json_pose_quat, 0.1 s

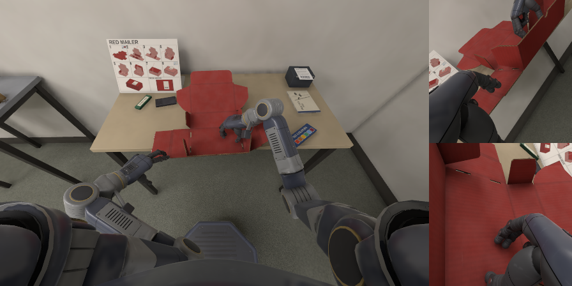R 509 -73 778, -1 -2 -100, 52 86 -2, 45, tips 15 17 124, 24 76 126, 7 77 125, -10 40 66, -21 39 60. L 354 219 781, 34 -22 -91, -77 49 -41, 96, tips 15 12 123, 23 -106 124, 6 -107 126, -10 -40 66, -21 -39 59. Base. Head 0 55. Camera 102 0 1319, 57 0 -82, 0 -100 0
{"right": {"position": [0.509, -0.073, 0.778], "rotation": [0.001, -0.268, -0.963, 0.011], "gripper": 0.045, "thumb": [0.015, 0.017, 0.124], "index": [0.024, 0.076, 0.126], "middle": [0.007, 0.077, 0.125], "ring": [-0.010, 0.040, 0.066], "little": [-0.021, 0.039, 0.060]}, "left": {"position": [0.354, 0.219, 0.781], "rotation": [0.101, -0.471, 0.857, -0.183], "gripper": 0.096, "thumb": [0.015, 0.012, 0.123], "index": [0.023, -0.106, 0.124], "middle": [0.006, -0.107, 0.126], "ring": [-0.010, -0.040, 0.066], "little": [-0.021, -0.039, 0.059]}, "base": [0.000, 0.000, 0.000], "head": [-0.002, 0.961]}

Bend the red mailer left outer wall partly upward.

{"right": {"position": [0.506, -0.075, 0.767], "rotation": [0.008, -0.269, -0.963, 0.028], "gripper": 0.044, "middle": [0.007, 0.075, 0.125], "ring": [-0.010, 0.040, 0.067], "little": [-0.021, 0.039, 0.059]}, "left": {"position": [0.343, 0.225, 0.758], "rotation": [0.133, -0.494, 0.826, -0.237], "index": [0.023, -0.107, 0.125]}}
